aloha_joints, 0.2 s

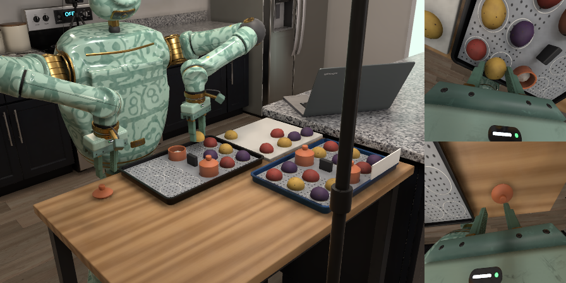R joints 126 49 -127 120 -98 88 -152, 382 -238 73, -20 -1 -98, 11 -99 -1, 36. L joints 116 32 -113 130 117 -84 136, 355 113 67, 0 1 -100, 31 -95 -1, 45. Torso joints 298. Base. Camera 1386 -701 596, -70 60 -39, 66 75 -3
[2.031, 0.563, -1.970, 2.266, 2.047, -1.468, 2.380, 0.41, 2.191, 0.862, -2.213, 2.102, -1.709, 1.544, -2.652, 0.33, 0.298, 0.000, 0.000, 0.000]

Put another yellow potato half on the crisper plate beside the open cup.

[1.986, 0.514, -1.977, 2.236, 1.994, -1.440, 2.406, 0.38, 2.164, 0.885, -2.245, 2.036, -1.689, 1.569, -2.700, 0.33, 0.298, 0.000, 0.000, 0.000]
